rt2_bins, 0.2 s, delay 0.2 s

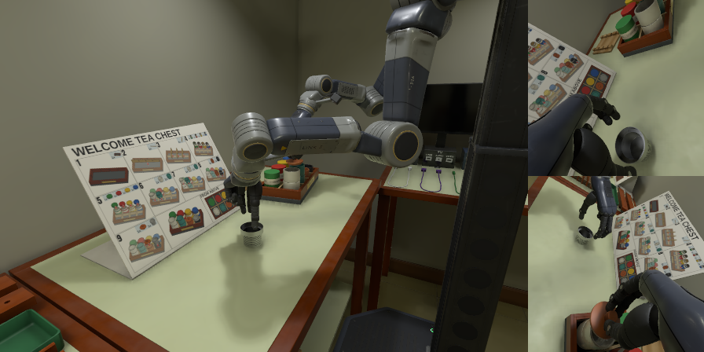R 404 89 163, 0 1 -100, 43 90 1, 9, tips 16 34 124, 24 58 125, 6 58 125, -10 42 56, -22 42 51. L 387 385 77, 0 0 -100, -71 70 0, 69, tips 15 -5 125, 24 -89 126, 6 -89 125, -10 -41 66, -22 -39 60. Base. Camera 47 896 368, 48 -82 -30, -87 -50 -3

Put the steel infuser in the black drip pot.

0 137 92 127 128 128 113 255 128 128 128 128 128 128 128 128 128 128 128 128 128 128 128 128 128 128 128 128 128 70 128 128 128 128 128 128 128 128 128 128 128 128 128 128 128 128 128 128
